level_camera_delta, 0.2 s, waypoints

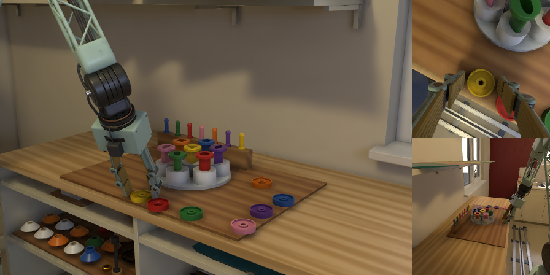R -181 503 1276, 14 91 39, 95 0 -32, 72. Base. Camera 1423, 0 27 96, 100 0 0

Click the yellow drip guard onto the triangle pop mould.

R500500500500500500475 B500500500
